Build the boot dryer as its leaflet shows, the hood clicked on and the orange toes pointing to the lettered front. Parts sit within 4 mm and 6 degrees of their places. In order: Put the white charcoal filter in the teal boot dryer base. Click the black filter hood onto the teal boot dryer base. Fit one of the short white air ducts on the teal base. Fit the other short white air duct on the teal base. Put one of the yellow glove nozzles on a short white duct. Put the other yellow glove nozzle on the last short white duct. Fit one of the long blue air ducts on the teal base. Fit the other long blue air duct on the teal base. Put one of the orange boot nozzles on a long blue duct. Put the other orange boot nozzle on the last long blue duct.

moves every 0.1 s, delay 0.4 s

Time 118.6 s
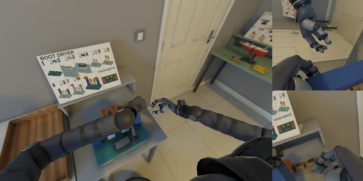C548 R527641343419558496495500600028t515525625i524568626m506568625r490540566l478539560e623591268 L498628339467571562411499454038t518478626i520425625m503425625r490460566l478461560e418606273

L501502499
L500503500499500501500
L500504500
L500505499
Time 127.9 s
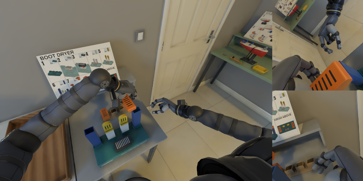C548 R527640344419558496495500600028t515525625i524568626m506568625r490540566l478539560e623591268 L491613339490598516411498454039t517486626i521432625m504433624r490460566l479461560e413592281

L503508496
hold
hold
hold
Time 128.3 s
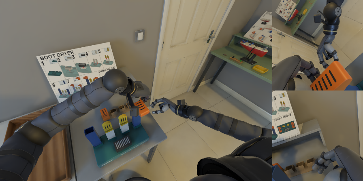C548 R526640344419558496495500600028t515525625i524568626m506568625r490540566l478539560e623591268 L504606329487597520411497455039t517486626i521432625m504433624r490460566l479461560e420590285

L502502502498501501500
L502505504495502501500
L501506503496501501500
L500506501
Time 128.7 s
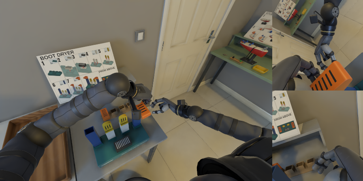C548 R527640344419558496495500600028t515525625i524568626m506568625r490540566l478539560e623591268 L505608328487597520411497455039t517486626i521432625m504433624r490460566l479461560e421591285

L500504499
L500502498
L501500497
L502500497
